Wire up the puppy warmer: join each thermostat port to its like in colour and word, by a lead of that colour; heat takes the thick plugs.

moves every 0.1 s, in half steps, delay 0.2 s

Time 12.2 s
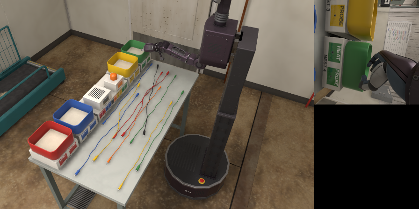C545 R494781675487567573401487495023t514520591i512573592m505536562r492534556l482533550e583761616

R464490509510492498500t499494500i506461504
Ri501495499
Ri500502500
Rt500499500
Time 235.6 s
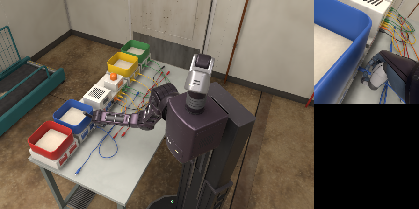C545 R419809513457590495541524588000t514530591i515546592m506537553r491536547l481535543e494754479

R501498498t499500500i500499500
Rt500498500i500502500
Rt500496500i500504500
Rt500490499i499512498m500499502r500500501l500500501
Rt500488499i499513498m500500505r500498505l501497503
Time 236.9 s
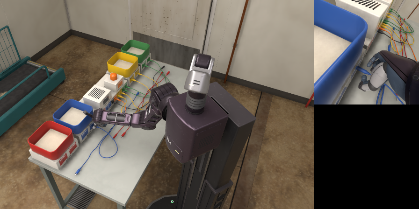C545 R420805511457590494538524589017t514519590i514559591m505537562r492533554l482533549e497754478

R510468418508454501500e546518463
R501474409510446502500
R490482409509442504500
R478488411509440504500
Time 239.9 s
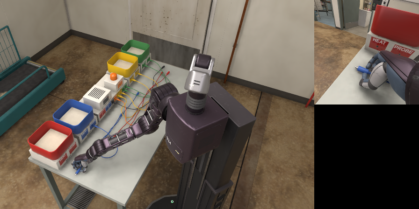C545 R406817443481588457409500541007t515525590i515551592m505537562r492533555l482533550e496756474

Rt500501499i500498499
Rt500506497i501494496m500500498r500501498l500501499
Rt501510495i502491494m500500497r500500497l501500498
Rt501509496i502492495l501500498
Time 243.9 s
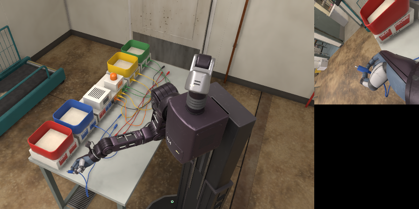C545 R411780424446527420443557558003t515527590i516547591m505538553r491536547l482535543e512759470

R523526622533544479500e518492520
R523534618530544474500e505496513
R520540610529542471500e494500498
R519548605527542466500e485504489
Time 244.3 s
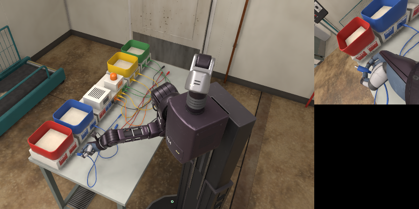C545 R415786452431552450474547584003t515528590i516547591m505538553r491536547l482535543e517757474

R520550603526544463500e474508479
R520550599522544462500
R516552597519544460500e451508473
R507550587513540464500e440510456
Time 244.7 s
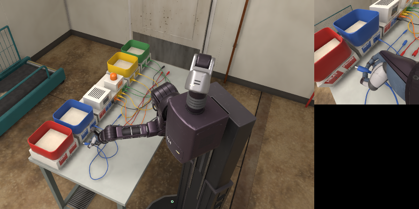C545 R419794472434571476504536593003t515528590i516547591m505538553r491536547l482535543e513759472

R496548572506534470500e435508443
R486544549502526479500e436502456
R477538529501518487500
R477526514
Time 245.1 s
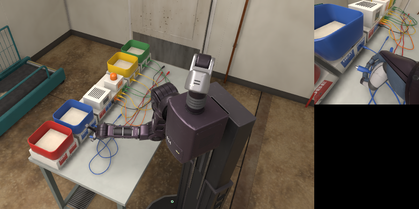C545 R420804489447585496534526590003t515528590i516547591m505538553r491536547l482535543e502760464

R482516508501504498500
R492508503500502500500t503515492i503485491
Rt502510495i501490494m500500499
Rt502507497i501493496
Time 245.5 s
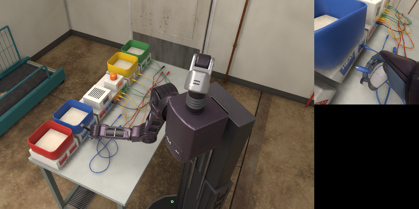C545 R416810493450587499541524588003t515528590i516547591m505538553r491536547l482535543e495759463

Ri500492496
hold
hold
hold
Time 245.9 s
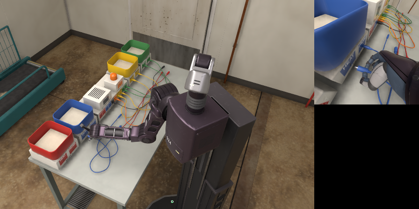C545 R416810493450587499541524588004t516527590i516548592m505538552r491536547l482535543e495759463

R494500498502502501500
R489500500
R486500503
R488500504501500503500e486498492
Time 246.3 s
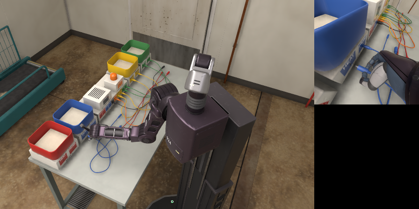C545 R415810493450586500541524588004t516527590i515548592m505538552r491536547l482535543e494759462

R490498504e488500488
R492498503e488500486
R495498502
R493500501
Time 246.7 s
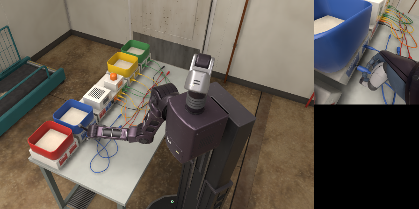C545 R413810494449586500541524588004t516527590i515548592m505538552r491536547l482535543e492758461

hold
Rt501510496i502491495m500500501
Rt501511495i502489493
Rt501513494i502488492
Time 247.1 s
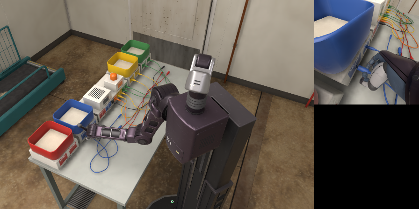C545 R412810494449586500541524588003t515527590i515548592m505538552r491536547l482535543e491758460

Rt502514493i502486491
Rt502516492i501484489
hold
hold
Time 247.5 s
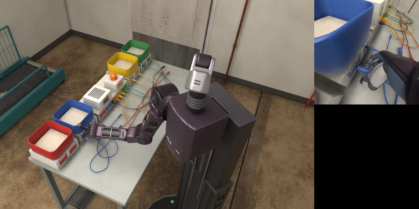C545 R412810494449586500541524588003t515528590i516547591m505538553r491536547l482535543e491758460

R488496502i503485490
R479496504501500498500t504522487i505480485
R472496506t504523486i505479484
R470496505500498500500
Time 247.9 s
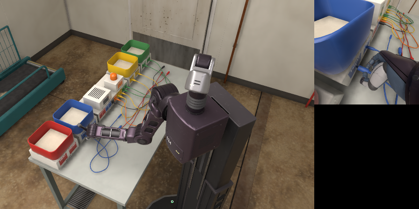C545 R411810494449586500541524588003t515528590i516547591m505538553r491536547l482535543e489758460

R472496506
hold
R488496502
R492498503
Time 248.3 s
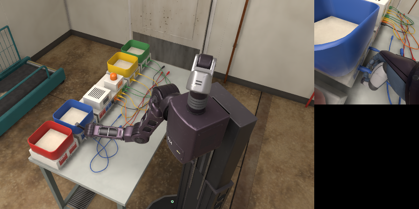C545 R409810495450587500541524588002t513529589i515548591m505538553r491536547l482535543e487757461

hold
hold
R498498499
R503498497
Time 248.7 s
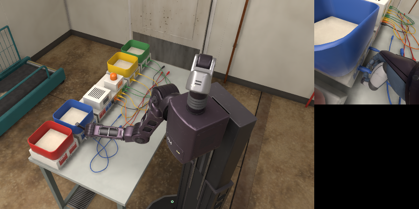C545 R409810495450586500541524588002t514529589i515548592m505538553r491536547l482535543e487757461

R503498497t504522486i505478483
R502498496
hold
Rt502519489i504481487m500500499
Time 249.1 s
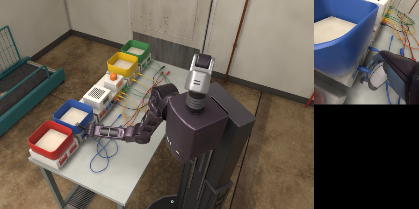C545 R410810495449586500541524588002t514529590i515548592m505538553r491536547l482535543e489757461

Rt502514492i503485490r500500499l500501499
Rt501510495i502489494
Rt502514492i503485490
Rt501511495i502488493e493502471
Rt501512494i502487492l500500501e484502439
Rt501511495i502488493e475498420
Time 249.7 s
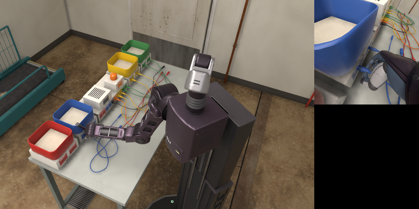C545 R410810495449586500541524588003t514528590i516548592m505538552r491536546l481536542e488758459

Rt502513493i502486491r500500501e468490420
Rt502516491i503484489l501499500e462484424
Rt502518489i504482487e456476428
Rt503520488i505481486e452470433
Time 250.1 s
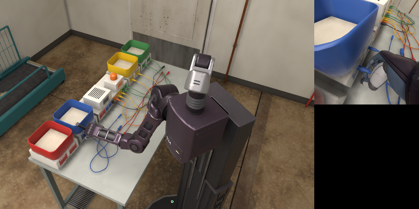C545 R410810495449586500541524588002t514528590i515548592m505538552r491536547l481536543e483756444

Rt503522486i505479484e449464440
Rt503522485i505478482e446460447
Re443454455
Re442450463
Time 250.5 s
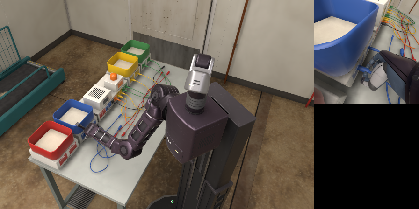C545 R410810495449586500541524588002t514529590i515548592m505538552r492536547l482535543e474750432

Re440446473
Re439442481
Re438440492
R503500499e439438501
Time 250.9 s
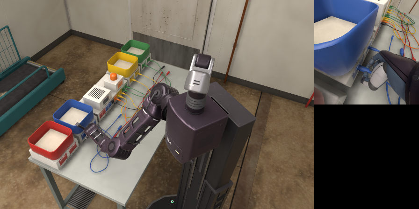C545 R410810495449586500541524588002t514529590i516548592m505538552r492536547l482535543e463740426

Re440436510
Rt502517490i504482488e447440517
R502498496t501506497i501493497
Rt500499500i500501500
